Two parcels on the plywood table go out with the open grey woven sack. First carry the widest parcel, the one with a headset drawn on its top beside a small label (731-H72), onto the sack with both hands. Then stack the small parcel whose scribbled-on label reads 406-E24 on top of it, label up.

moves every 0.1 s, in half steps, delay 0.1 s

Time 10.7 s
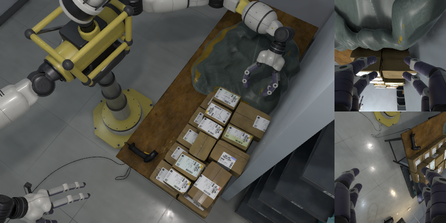C566 R362855286545588515576454546202t529383735i529616735m471616735r471384735e230810340 L612891456468579447586500448090t529558735i529443735m471442735r471558735e557835584

R571514512510506487500e527562470
R577508513511506484500e533558471 L500496500500500500500
R578508517512504486500e537556470 L500500500
R584506520512502486500e541558467
R587500523512502486500e546548468
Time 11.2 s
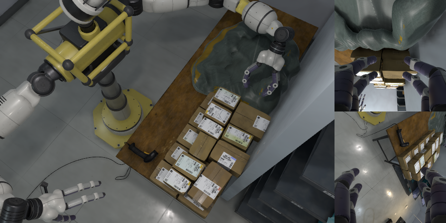C566 R382858290555581521572441537202t529383735i529616735m471616735r471384735e239827331 L612891456468579447586500448090t529558735i529443735m471442735r471558735e557834584

R588496527510502487500
R591492529510502487500
R595492531512502489500e560546470
R597490533513502488500e561538472
R599490536512500489500e567538473
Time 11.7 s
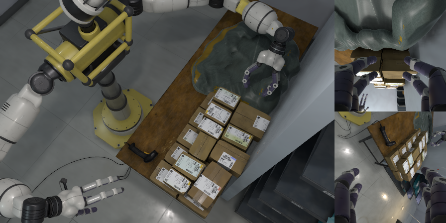C566 R405856297562573528567432529202t529383735i529616735m471616735r471384735e254841322 L612891456468579447586500448090t529558735i529443735m471442735r471558735e557834584

R600492538510500490500e572538473
R603494538510500490500e572532476
R605496541508498491500e578528477
R607498540507498492500e583524478
R611500542505498494500e583520481
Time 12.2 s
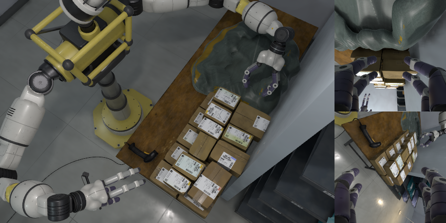C566 R432854307566566535562425523202t529383735i529616735m471616735r471384735e275850315 L612891456468579447586500448090t529558735i529443735m471442735r471558735e557834584

R613504545505498494500e587518483
R612506546e585512487
R611508549502498496500e589508489
R611508552e588502492
R611506559499498498500e588500494
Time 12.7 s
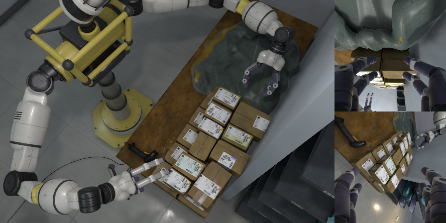C566 R461855319566563540560423522202t529383735i529616735m471616735r471384735e300853310 L612891456468579447586500448090t529558735i529443735m471442735r471558735e557834584

R612504564498498497500e592492496
R609502569496498498500e590492500
R608502572493498498500e590486503
R603502575493498498500e589482506
R600500578493498498500e586476508
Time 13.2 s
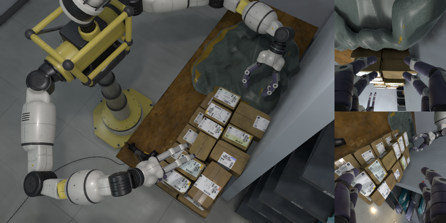C566 R490855336564565541559424527202t529383735i529616735m471616735r471384735e327851309 L612891456468579447586500448090t529558735i529443735m471442735r471558735e557834584

R598498582493498498500e590476513
R595496584490496497500e589470516
R589496586489498498500e586464518
R582498583489498498500e580462520
R583496588488498497500e581464525
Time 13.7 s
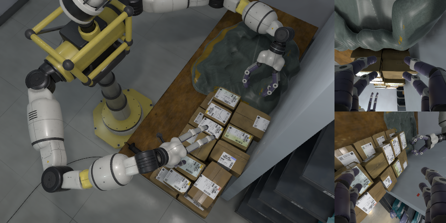C566 R514855357562568539559427534202t529383735i529616735m471616735r471384735e351843313 L612891456468579447586500448090t529558735i529443735m471442735r471558735e557834584

R579496586488496497500e578460527
R572496583486498498500e571460529
R568496581485498496500e571458532
R563498581485498496500e568458534
R563500578485496496500e565456537 Le500496503
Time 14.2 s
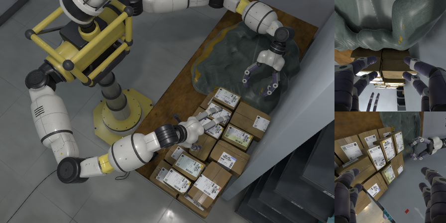C566 R534854379561572534557431545202t529383735i529616735m471616735r471384735e373832321 L612891456468579447586500448090t529558735i529443735m471442735r471558735e557835584

R559498573484498495500e560454537
R553500565482498496500e556456538
R552500563481498494500e555456541
R552498556481498494500e551454542
R547506553481498494500e549460543
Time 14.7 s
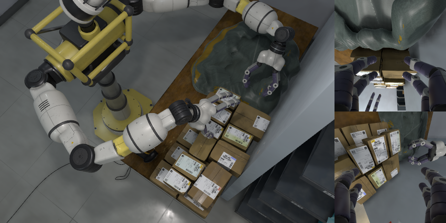C566 R549854397562575524554437556202t529383735i529617735m471617735r471384735e390820332 L613891456468579447586500448090t529558735i529443735m471442735r471558735e557834584

R547500547481500494500e545456544
R544498542481500494500e543454545
R541496539478500494500e539456546
R539498536478498494500e535460544
R537498530480498493500e535462544
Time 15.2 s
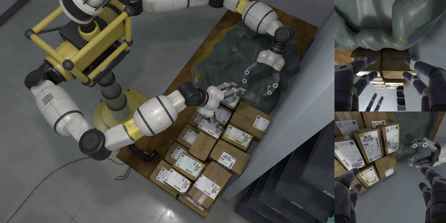C566 R561854408564576512551446568202t529383735i529617735m471617735r471384735e402809344 L612891456468579447586500448090t529558735i529443735m471442735r471558735e557834584

R535494527480500493500e528464541
R535492527481500492500e528468541
R534494525482500493500e525468541
R530492520482500493500e521466539
R526492518482498493500e520470537
